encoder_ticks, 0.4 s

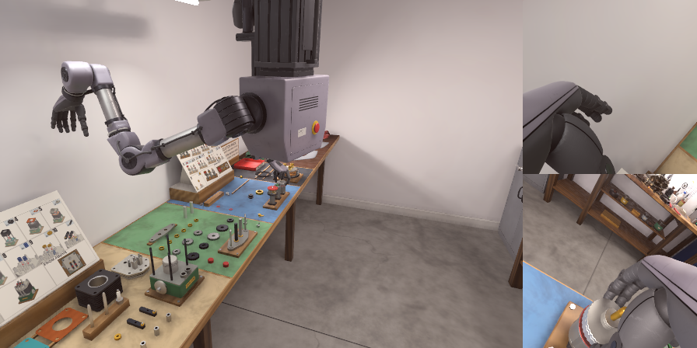R joints 35 25 32 2 -103 149, 386 -576 912, 0 0 -100, -99 -17 0, 51, tips 15 15 124, 24 81 125, 5 81 125, -12 43 56, -28 40 51. L joints 56 27 95 28 -114 3, 593 424 1370, 0 0 -100, -100 0 0, 96, tips 15 12 123, 26 -105 124, 5 -106 125, -16 -106 122, -40 -102 103. Torso joints 789. Base. Camera -589 918 1618, 56 -75 -35, -80 -60 0
2446,2333,2416,2076,874,3747,51,15,15,124,24,81,125,5,81,125,-12,43,56,-28,40,51,2689,2350,3134,2361,749,2078,96,15,12,123,26,-105,124,5,-106,125,-16,-106,122,-40,-102,103,789,0,0,2048

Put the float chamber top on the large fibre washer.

2314,2322,2626,1999,884,3554,54,15,14,124,24,82,125,5,82,125,-12,43,56,-28,40,51,2689,2349,3134,2361,749,2078,96,15,12,123,26,-105,124,5,-106,125,-16,-106,122,-40,-102,103,788,0,0,2048
